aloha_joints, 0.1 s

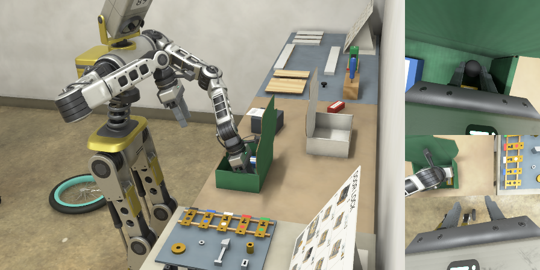R joints 118 74 -96 133 -85 87 -130, 366 -251 332, 34 6 -94, 18 -98 0, 55. L joints 69 -9 -102 52 -127 62 -105, 537 -78 24, 41 0 -91, 0 -100 0, 34. Torso joints 472. Base. Camera 897 -1551 989, -31 84 -46, 95 31 -6
[1.196, -0.152, -1.785, 0.902, -2.213, 1.080, -1.836, 0.31, 2.056, 1.284, -1.668, 2.324, -1.484, 1.518, -2.269, 0.50, 0.472, 0.000, 0.000, 0.000]

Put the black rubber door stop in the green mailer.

[1.197, -0.155, -1.783, 0.897, -2.210, 1.081, -1.840, 0.29, 2.056, 1.284, -1.668, 2.324, -1.484, 1.518, -2.269, 0.50, 0.472, 0.000, 0.000, 0.000]
